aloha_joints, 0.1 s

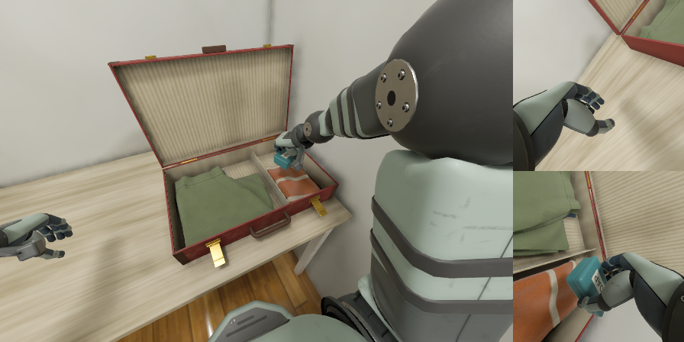R joints 164 -10 -25 121 -28 -5 -34, 497 -268 155, 14 -29 -95, 90 43 1, 52, tips 12 5 104, 17 69 105, 4 70 106, -11 70 102. L joints 170 66 45 134 78 -6 -24, 399 307 164, 0 0 -100, -100 -9 0, 30, tips 13 -18 104, 18 -61 105, 3 -61 105, -11 -61 103. Torso joints 572. Base. Head -20 46. Camera 128 -27 527, 65 -24 -72, -34 -94 0
[2.964, 1.160, 0.783, 2.341, 1.370, -0.113, -0.424, 0.38, 0.013, -0.018, 0.104, 0.018, -0.061, 0.105, 0.003, -0.061, 0.105, -0.011, -0.061, 0.103, 2.860, -0.180, -0.431, 2.112, -0.486, -0.083, -0.602, 0.65, 0.012, 0.005, 0.104, 0.017, 0.069, 0.105, 0.004, 0.070, 0.106, -0.011, 0.070, 0.102, 0.572, 0.000, 0.000, 0.000, -0.349, 0.799]

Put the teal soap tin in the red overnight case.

[2.964, 1.159, 0.783, 2.341, 1.369, -0.113, -0.424, 0.38, 0.013, -0.018, 0.104, 0.017, -0.062, 0.105, 0.003, -0.061, 0.105, -0.011, -0.061, 0.103, 2.834, -0.184, -0.424, 2.082, -0.468, -0.081, -0.564, 0.46, 0.012, 0.023, 0.103, 0.018, 0.059, 0.104, 0.004, 0.065, 0.104, -0.011, 0.068, 0.102, 0.572, 0.000, 0.000, 0.000, -0.348, 0.799]
